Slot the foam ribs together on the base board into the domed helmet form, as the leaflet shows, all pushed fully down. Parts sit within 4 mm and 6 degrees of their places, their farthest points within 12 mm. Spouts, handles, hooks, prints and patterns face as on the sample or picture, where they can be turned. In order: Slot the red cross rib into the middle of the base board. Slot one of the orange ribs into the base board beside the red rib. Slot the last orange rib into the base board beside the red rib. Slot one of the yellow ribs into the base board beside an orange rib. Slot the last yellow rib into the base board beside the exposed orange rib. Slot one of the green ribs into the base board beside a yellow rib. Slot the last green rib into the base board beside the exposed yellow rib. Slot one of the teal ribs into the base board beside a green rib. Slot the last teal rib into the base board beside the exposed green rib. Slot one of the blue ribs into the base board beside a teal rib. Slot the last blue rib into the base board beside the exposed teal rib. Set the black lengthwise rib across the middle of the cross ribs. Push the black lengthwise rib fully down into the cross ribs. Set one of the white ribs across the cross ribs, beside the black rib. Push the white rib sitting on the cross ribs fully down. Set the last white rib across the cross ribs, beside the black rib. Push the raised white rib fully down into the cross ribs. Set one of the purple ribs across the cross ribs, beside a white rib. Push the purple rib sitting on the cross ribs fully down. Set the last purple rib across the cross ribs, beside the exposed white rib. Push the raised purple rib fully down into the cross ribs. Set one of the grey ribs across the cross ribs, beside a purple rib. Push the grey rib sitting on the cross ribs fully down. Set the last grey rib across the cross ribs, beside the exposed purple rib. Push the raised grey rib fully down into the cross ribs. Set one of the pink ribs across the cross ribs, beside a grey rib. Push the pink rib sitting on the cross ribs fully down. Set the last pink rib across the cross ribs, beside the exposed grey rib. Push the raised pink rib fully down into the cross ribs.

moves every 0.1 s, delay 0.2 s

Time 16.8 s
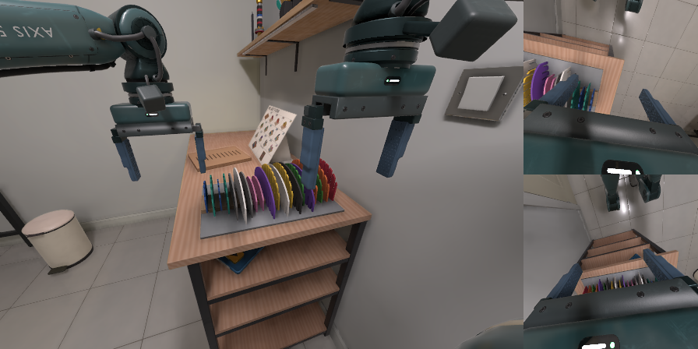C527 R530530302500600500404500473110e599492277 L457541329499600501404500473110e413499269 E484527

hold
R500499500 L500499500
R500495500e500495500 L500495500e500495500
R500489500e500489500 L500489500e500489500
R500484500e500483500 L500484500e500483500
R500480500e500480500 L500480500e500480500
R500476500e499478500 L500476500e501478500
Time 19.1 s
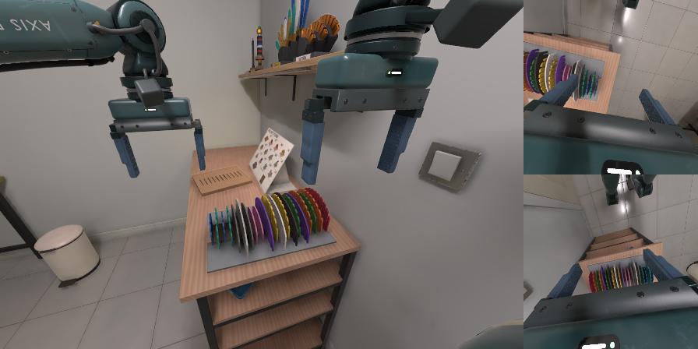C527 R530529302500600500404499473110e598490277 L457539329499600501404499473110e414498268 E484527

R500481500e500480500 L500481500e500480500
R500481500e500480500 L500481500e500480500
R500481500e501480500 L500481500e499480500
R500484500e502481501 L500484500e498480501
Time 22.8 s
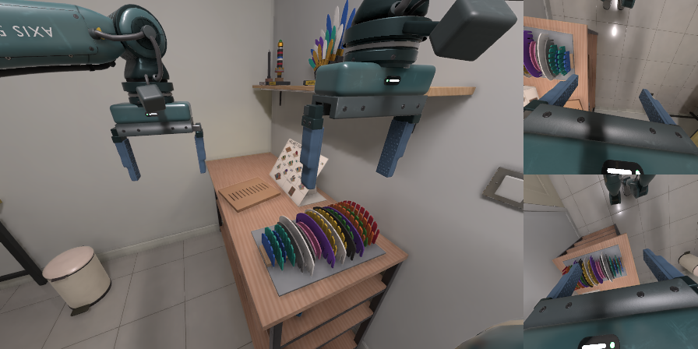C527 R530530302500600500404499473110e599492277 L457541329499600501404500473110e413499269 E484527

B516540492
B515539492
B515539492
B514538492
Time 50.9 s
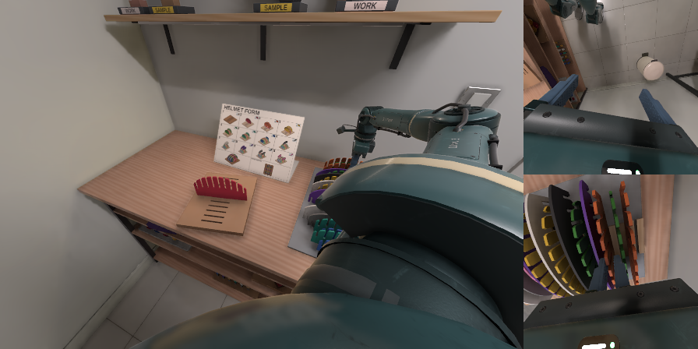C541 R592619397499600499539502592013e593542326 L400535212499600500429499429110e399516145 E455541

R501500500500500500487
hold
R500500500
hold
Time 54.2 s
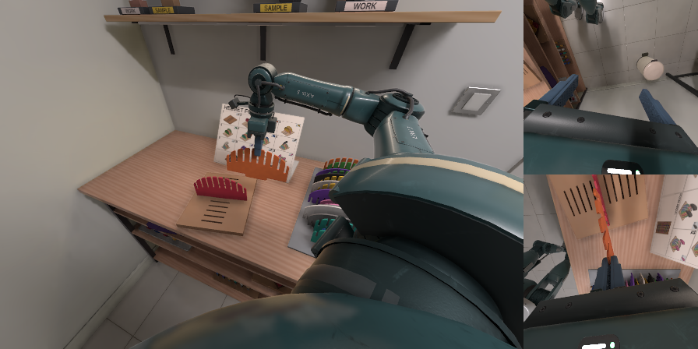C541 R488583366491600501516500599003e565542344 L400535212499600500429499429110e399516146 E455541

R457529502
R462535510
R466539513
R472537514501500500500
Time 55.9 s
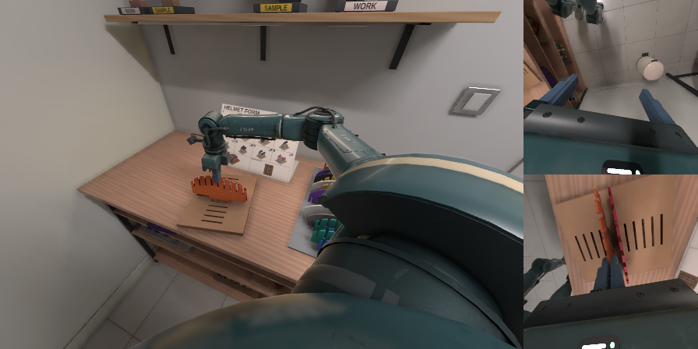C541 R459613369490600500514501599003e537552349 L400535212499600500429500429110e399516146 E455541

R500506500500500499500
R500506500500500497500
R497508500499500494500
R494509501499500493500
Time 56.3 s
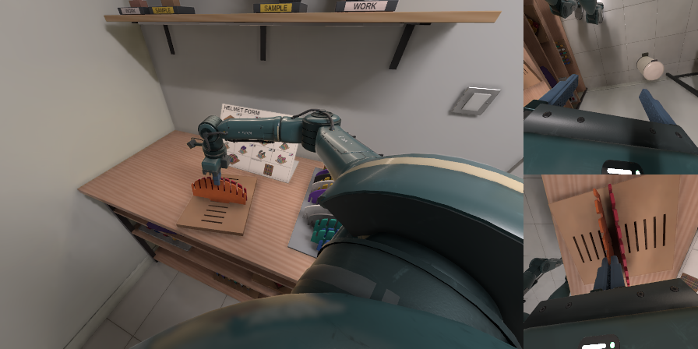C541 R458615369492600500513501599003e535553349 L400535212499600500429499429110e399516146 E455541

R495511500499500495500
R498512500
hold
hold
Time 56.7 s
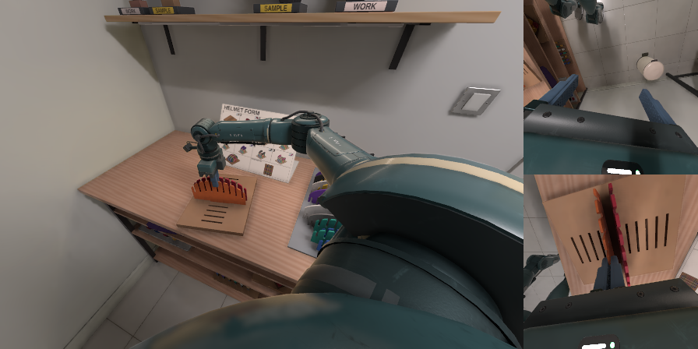C541 R456618369499600500513501599003e529554348 L400535212499600500429500429110e399516146 E455541

hold
R501504500
R500501501500500500510
R500500501
hold
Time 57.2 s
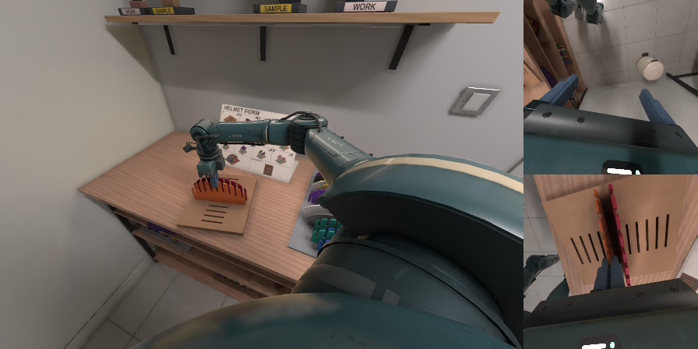C541 R456618369499600500513501599003e529554348 L400535212499600500429500429110e399516146 E455541

hold
hold
hold
R500493500
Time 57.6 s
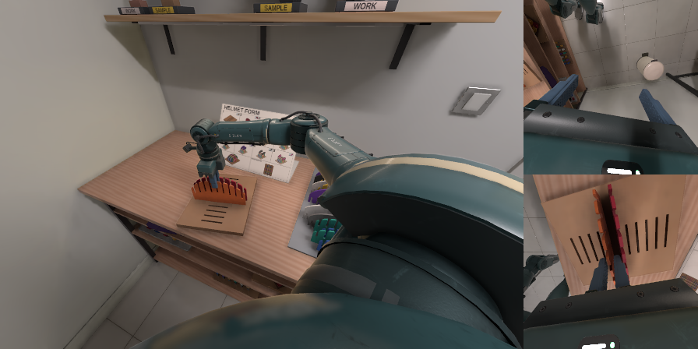C541 R456618370499600500513500599013e529554348 L400535212499600500429500429110e399516146 E455541

R501484500
R507475501
R516472503
R532480505500501500500
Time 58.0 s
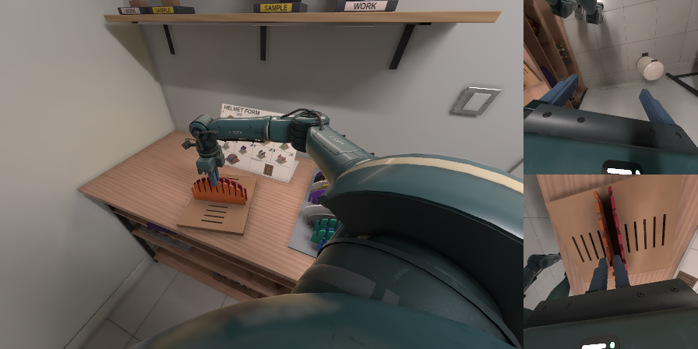C541 R458612370499600500513500599013e531551348 L400535212499600500429500429110e399516146 E455541

R546492507500503500500
R552499508499503500500
R554500509499503500500
R554500508500503500500
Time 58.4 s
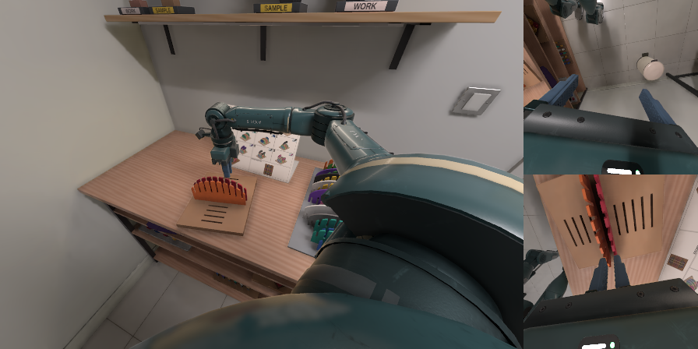C541 R475606373499600500516500599013e547549348 L400535212499600500429500429110e399516145 E455541

R553499508500503499500
R554499508500503499500
R553500508499503500500
R555500509499503500500
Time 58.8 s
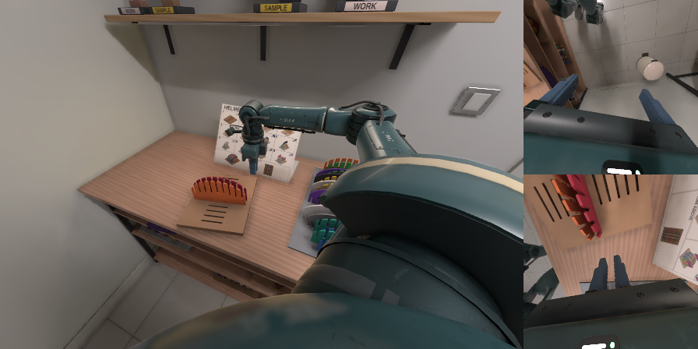C541 R497606376499600500520500598013e566547344 L400535212499600500429500429110e399516145 E455541

R554499509500503499500
R554499509500503499500
R553499510500503500500
R553499512500503500500
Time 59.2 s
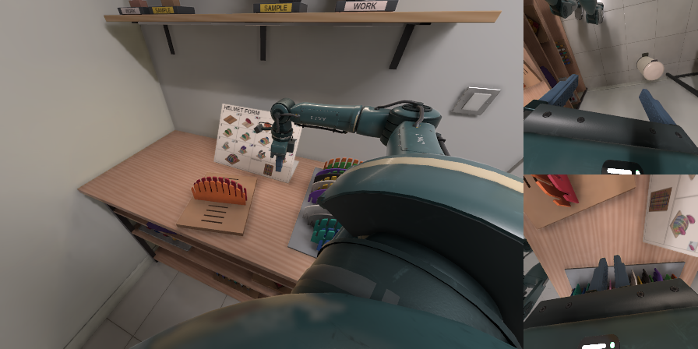C541 R520606380499600500525501597013e582544336 L400535212499600500429500429110e399516145 E455541

R552499513500503500500
R552500515500503499500
R552499516500503499500
R551499517500503500500
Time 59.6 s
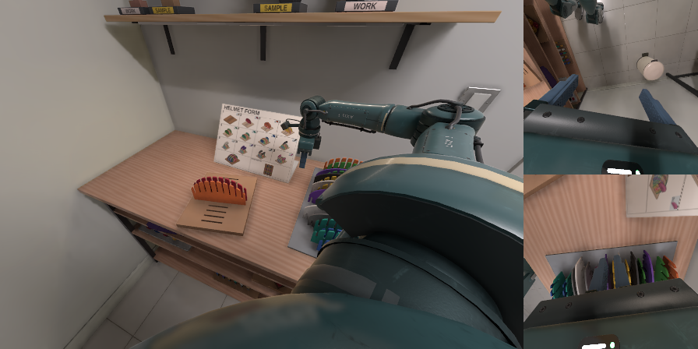C541 R543606386499600500529501596013e591542328 L400535212499600500429500429110e399516146 E455541

R552499518500503500500
R551499519500503499500
R549499519500503499500
R549499519500503500500
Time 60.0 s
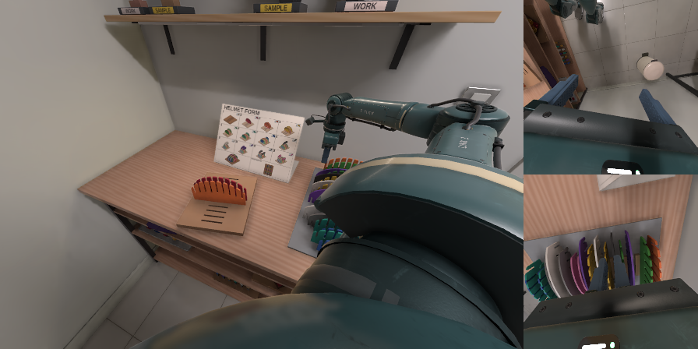C541 R565606394499600499533501594013e594540325 L400535212499600500429500429110e399516146 E455541

R550499519500503500500
R548500518500503499500
R544501517500503499500
R533505513
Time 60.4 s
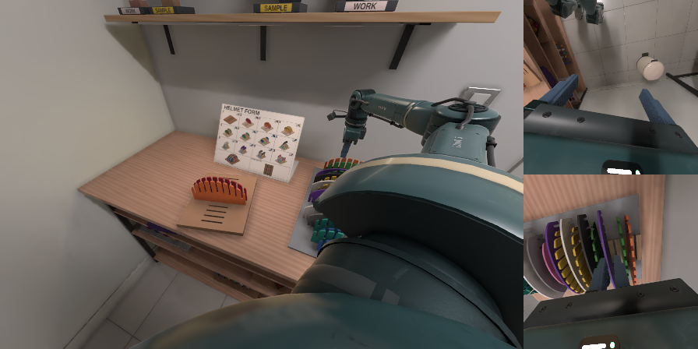C541 R586606403498600499538501593013e591542328 L400535212499600500429500429110e399516146 E455541

R522510509
R510510504
R504506502
R501503501
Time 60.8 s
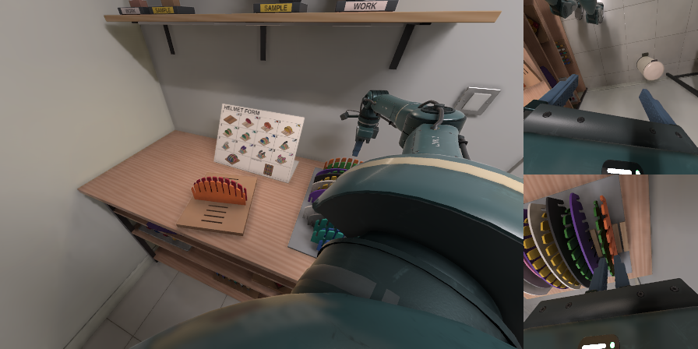C541 R596609407498600499539501592013e585545333 L400535212499600500429500429110e399516145 E455541

R500502500
hold
hold
hold
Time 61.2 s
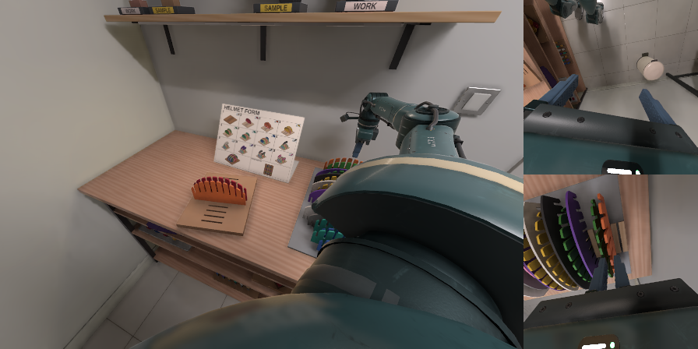C541 R596610407499600499539501592013e585545333 L400535212499600500429500429110e399516145 E455541

R500503500
R500507500
R500509500
R500508500
R500507500
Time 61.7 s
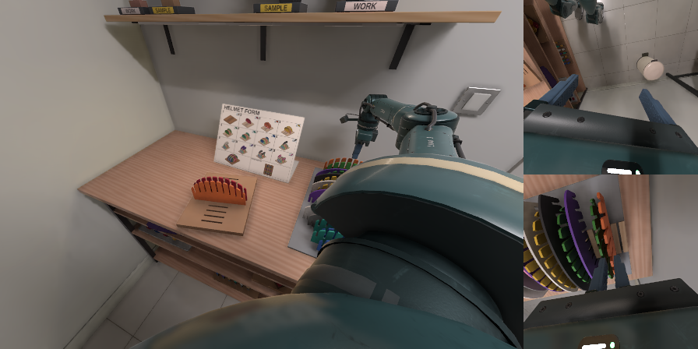C541 R596612407499600499539501592013e584546334 L400535212499600500429499429110e399516145 E455541

R500506502
R501505503
R501504503
R501505502
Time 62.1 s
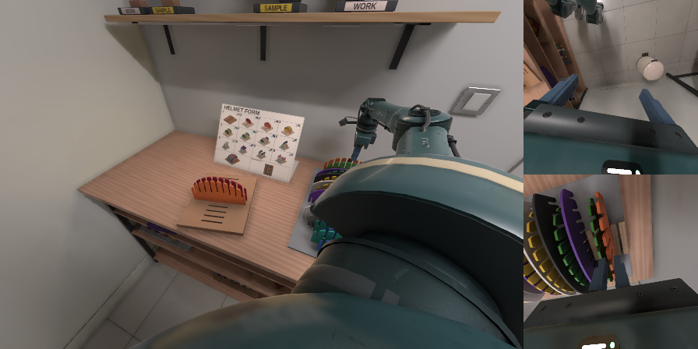C541 R596615407499600499539501592013e582547335 L400535212499600500429499429110e399516145 E455541

R500507501
R501508500
R500507500
hold
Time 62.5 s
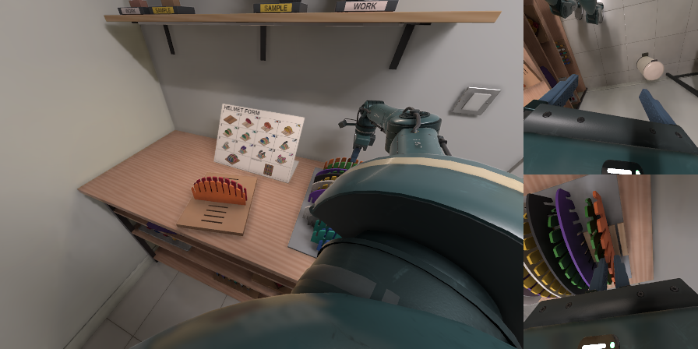C541 R596618408499600499539501592013e580549336 L400535212499600500429499429110e399516145 E455541

R500502500
hold
R500500500500500500487
hold
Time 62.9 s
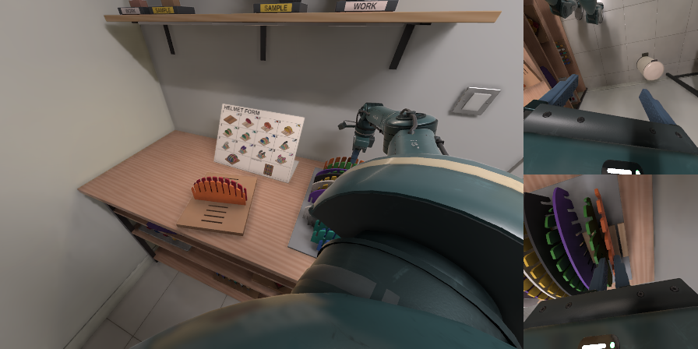C541 R596619408499600499539501592013e580549336 L400535212499600500429500429110e399516145 E455541

hold
hold
hold
hold
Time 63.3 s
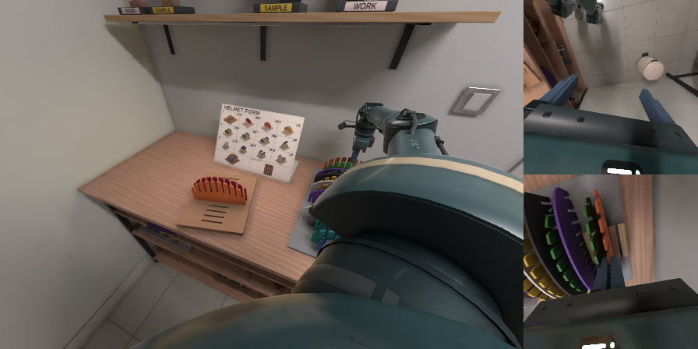C541 R596619408499600499539501592003e580549336 L400535212499600500429499429110e399516145 E455541

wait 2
R500493500
R499484500
R496474501
R492467503
R485460506499500500500
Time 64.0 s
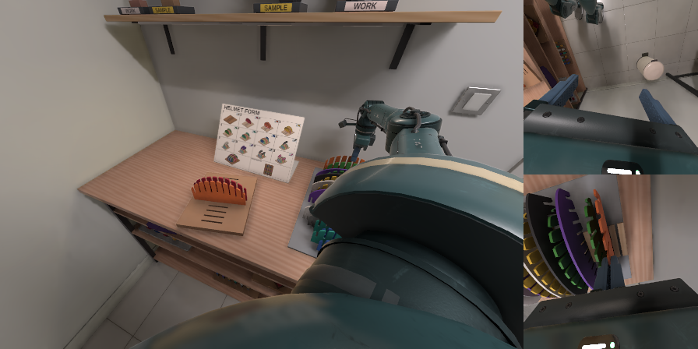C541 R596614408499600499539501592003e582547335 L400535212499600500429499429110e399516145 E455541

R478455509
R472453509
R469456506500500501500
R462466496500499501500
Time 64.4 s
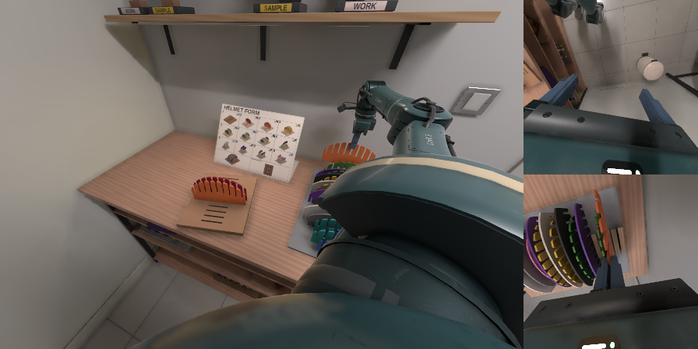C541 R589596411499600499539501592003e580543337 L400535212499600500429499429110e399516145 E455541

R455477486500498501500
R452489478500497501500
R451497474500496502500
R450501472500495502500
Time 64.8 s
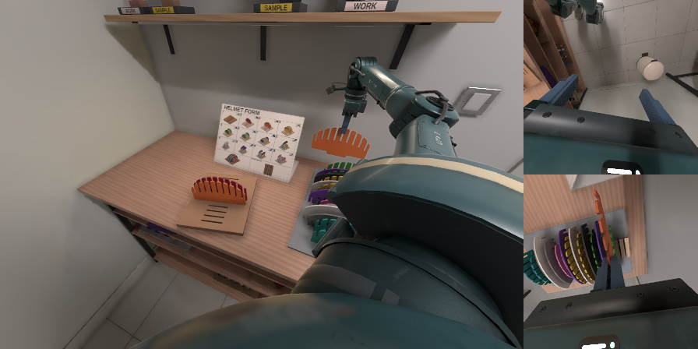C541 R573583408499600500537500593003e585541333 L400535212499600500429499429110e399516146 E455541

R449502472500496502500
R447502474499496502500
R447502475499496503500
R445501477500496503500
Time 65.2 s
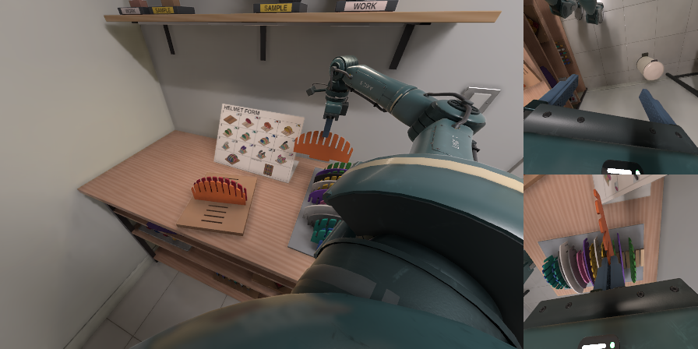C541 R552582396497600501531500595003e589541330 L400535212499600500429499429110e399516146 E455541

R446501479500496502500
R445501481500495502500
R445501483500495502500e480501516
R445501485500496502500e475499517 Le501499499
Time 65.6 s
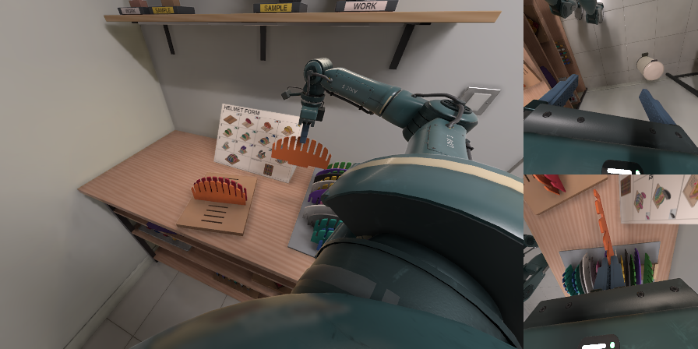C541 R529583386494600500525501597003e584542334 L400535212499600500429499429110e399516146 E455541

R445500485500496501500
R445500485500496501500
R445501485500496502500
R446504487501496502500
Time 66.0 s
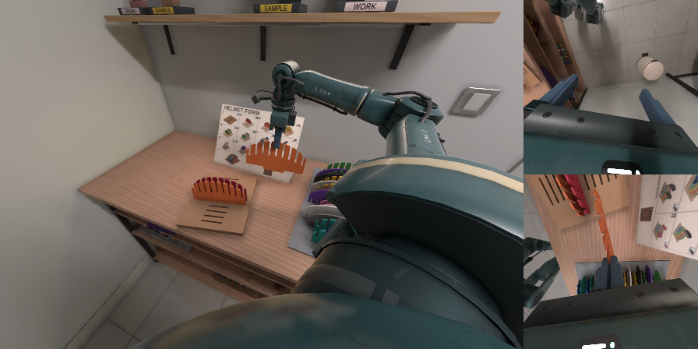C541 R506582379493600500519501598003e572542341 L400535212499600500429499429110e399516145 E455541

R446507490501496502500
R450517497
R454528504
R460536511
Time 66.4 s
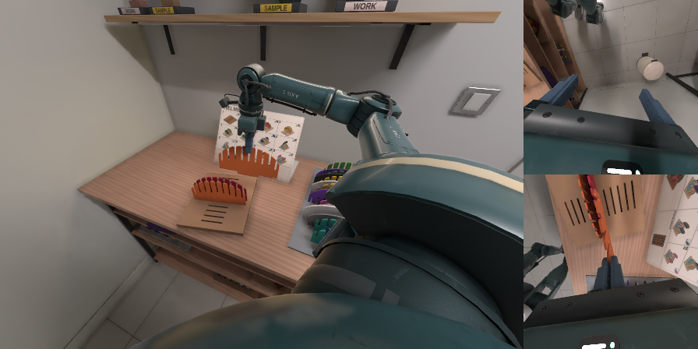C541 R480586374490600500513501599003e556544347 L400535212499600500429499429110e399516145 E455541

R465539514
R471539513e467510502
R477534511501500500500e473509500
R486526507
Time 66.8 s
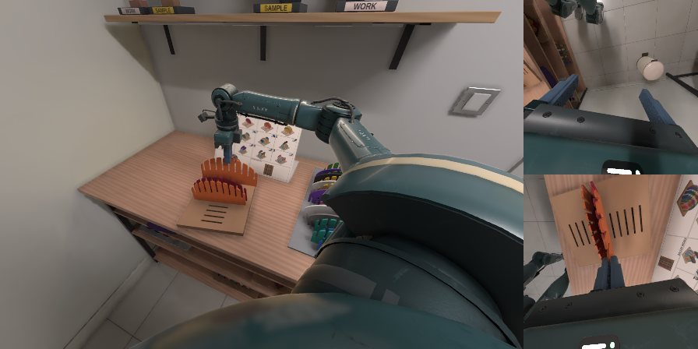C541 R466600378490600500513502599003e540549349 L400535212499600500429499429110e399516145 E455541

R494521503
R499512502
R500506501
R500502500
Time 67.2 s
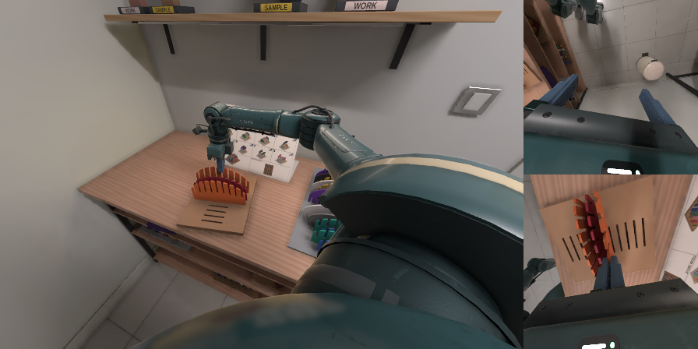C541 R461610380490600500514501599003e535552349 L400535212499600500429500429110e399516145 E455541

R500501500
hold
hold
hold
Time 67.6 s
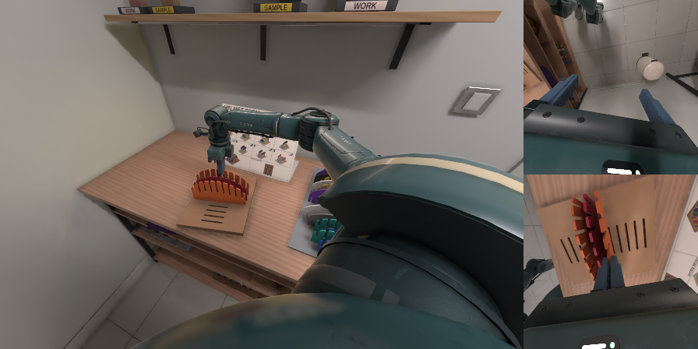C541 R461611381490600500514501599003e535553349 L400535212499600500429499429110e399516145 E455541

R498503501
R497506501500499500500
R498508501
R499507500
R500507500500500498500
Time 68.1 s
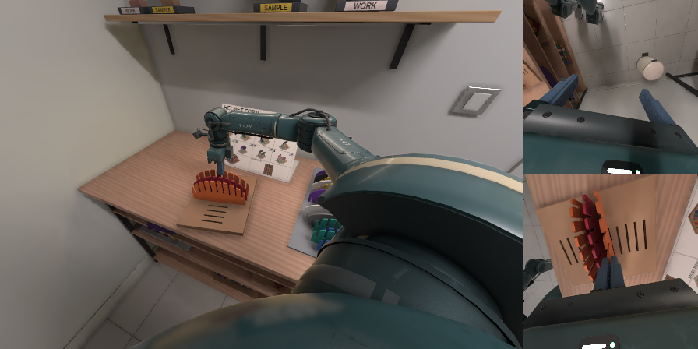C541 R460613381490600500513501599003e533554348 L400535212499600500429499429110e399515145 E455541

R501508500500500496500
R498510500499500494500
R496512501499500493500
R495515500499500495500
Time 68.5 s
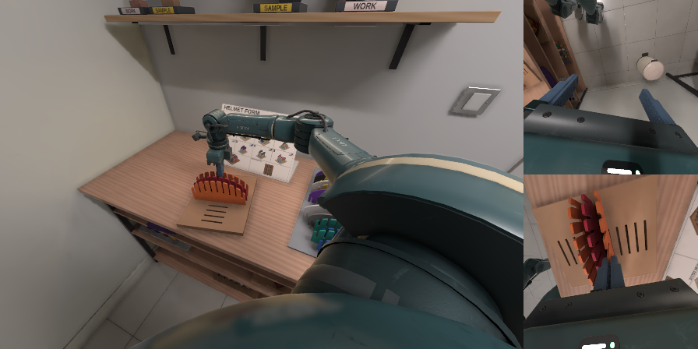C541 R459615381494600500513501599003e530554348 L400535212499600500429500429110e399516146 E455541

R496518500499500497500
R497519500
hold
hold
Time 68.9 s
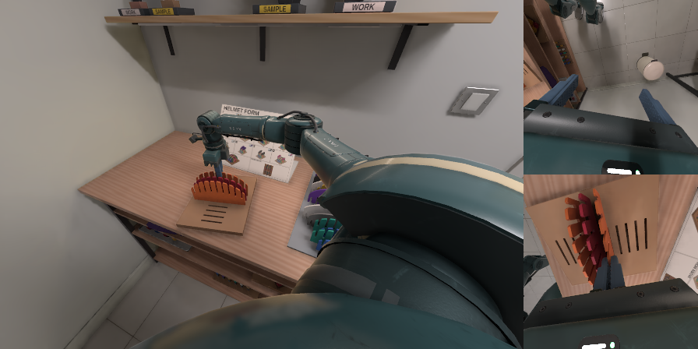C541 R458616382499600499513501599004e525554348 L400535212499600500429500429110e399516146 E455541

hold
R499506500500500500500
R500500500
R503499500500500502500
R506500499
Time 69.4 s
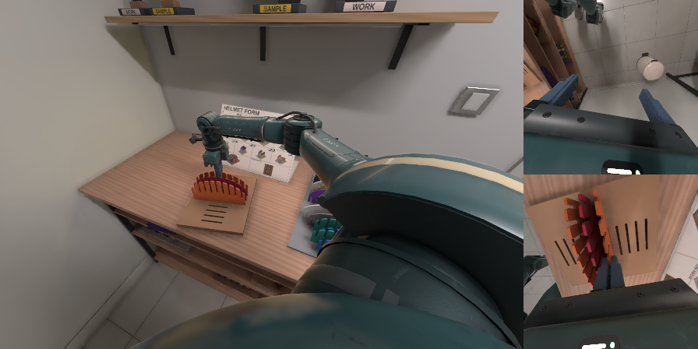C541 R458616382499600500513500599003e526554348 L400535212499600500429500429110e399516146 E455541

R505501499
R503504500
R500506500499500498500
R498507500499500497500
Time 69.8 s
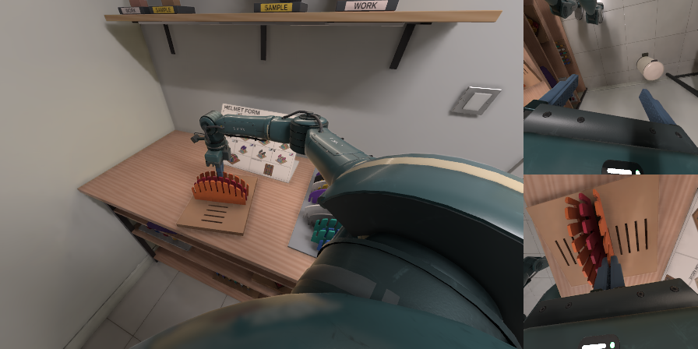C541 R459616381496600500513500599003e529554348 L400535212499600500429500429110e399515146 E455541

R498510500
R499512500
R499512500500500499500
hold
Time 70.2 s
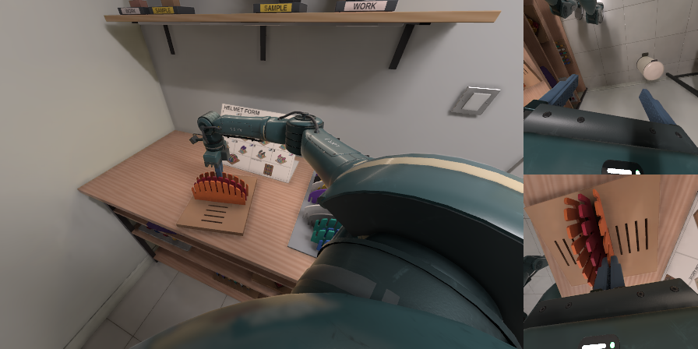C541 R458617382498600499513501599003e526555348 L400535212499600500429500429110e399516146 E455541

hold
R500514500
R500516500
hold
hold
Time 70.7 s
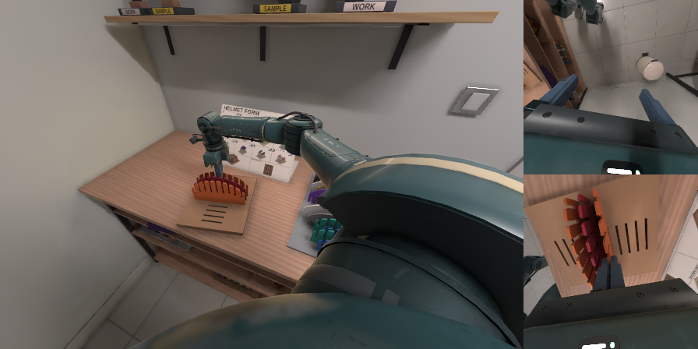C541 R458617382499600500513500599003e525555348 L400535212499600500429500429110e399516146 E455541

hold
hold
R500507500
R500501500500500500510
R500500500
